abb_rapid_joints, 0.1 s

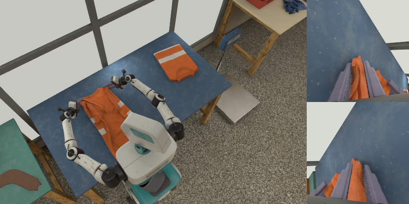R joints 68 17 -53 36 -85 49 34, 766 -107 33, 53 63 -58, -34 -46 -82, 26. L joints 70 23 -67 42 -74 42 38, 763 123 35, 55 -61 -57, 36 -44 82, 26. Torso joints 277. Base. Camera -298 249 1684, 38 -31 -87, -60 -80 3
T_ROB_R: MoveAbsJ [67.9,16.9,-53.1,35.8,-84.7,48.9,33.8], vmax, fine, tool0;
T_ROB_R: g_MoveTo 25.9;
T_ROB_L: MoveAbsJ [70.2,23.2,-67.0,42.5,-74.0,42.4,38.0], vmax, fine, tool0;
T_ROB_L: g_MoveTo 26.3;
Set_torso [276.8];
Set_base [0.0,0.0,0.0];

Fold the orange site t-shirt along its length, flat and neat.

T_ROB_R: MoveAbsJ [68.1,16.8,-52.9,35.2,-84.5,49.1,33.2], vmax, fine, tool0;
T_ROB_L: MoveAbsJ [70.1,23.5,-67.0,42.9,-74.0,42.4,38.2], vmax, fine, tool0;
